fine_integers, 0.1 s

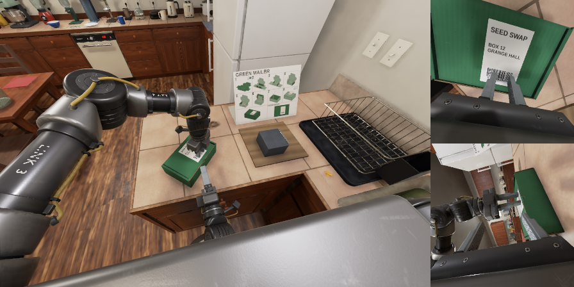R 368 -25 140, 100 5 0, 0 0 -100, 80. L 514 -25 85, 2 3 -100, 76 -65 0, 25. Head -12 52. Camera 122 -16 646, 60 -13 -79, -21 -98 0
36756,-2478,14001,-12340,11672,-11701,8011,51369,-2531,8474,-28432,-12996,-521,2527,-2079,9092

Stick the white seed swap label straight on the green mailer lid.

36850,-2490,13892,-12340,11673,-11713,8011,51561,-2560,7764,-28451,-13000,-522,2529,-2075,9090
